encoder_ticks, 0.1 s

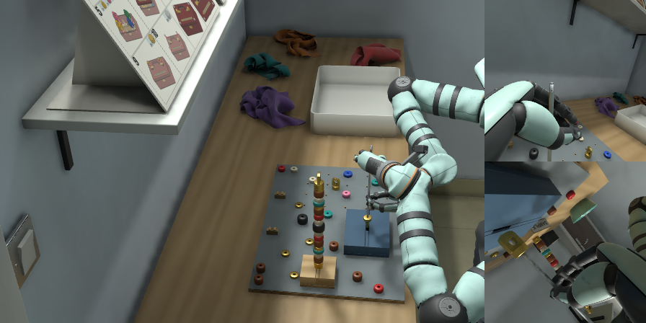R joints 102 51 -93 142 11 -87 31, 496 14 139, 100 7 1, -7 99 -15, 1, tips 13 33 105, 20 46 105, 6 46 105. L joints 75 61 -31 131 76 -53 107, 497 7 252, -7 -88 -47, -96 20 -21, 5, tips 13 -30 105, 18 -48 105, 3 -48 105. Torso joints 99. Base. Camera 516 1463 1176, 17 -83 -54, -98 -17 -5
3205,2629,996,3661,2170,1059,2405,1,13,33,105,20,46,105,6,46,105,2901,2746,1700,3535,2910,1440,3270,5,13,-30,105,18,-48,105,3,-48,105,99,0,0,2048

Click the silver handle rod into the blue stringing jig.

3224,2634,986,3661,2179,1085,2401,0,14,41,102,19,43,104,5,43,104,2889,2758,1706,3536,2918,1452,3254,5,13,-30,104,18,-48,105,3,-48,105,98,0,0,2048
